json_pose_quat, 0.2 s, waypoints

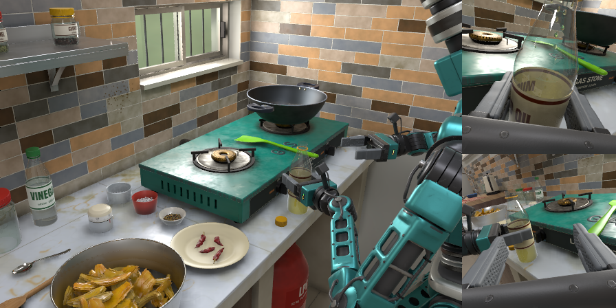R 359 -181 959, 70 71 0, 71 -70 1, 89. L 454 -14 901, 86 -52 0, -52 -86 0, 65. Camera -8 992 1428, 52 -76 -39, -82 -57 1
{"right": {"position": [0.359, -0.181, 0.959], "rotation": [0.270, -0.652, -0.275, -0.653], "gripper": 0.089}, "left": {"position": [0.454, -0.014, 0.901], "rotation": [0.189, 0.681, -0.190, 0.681], "gripper": 0.065}}

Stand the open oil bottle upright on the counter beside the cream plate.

{"left": {"position": [0.454, -0.014, 0.906], "rotation": [0.190, 0.681, -0.189, 0.681], "gripper": 0.062}}
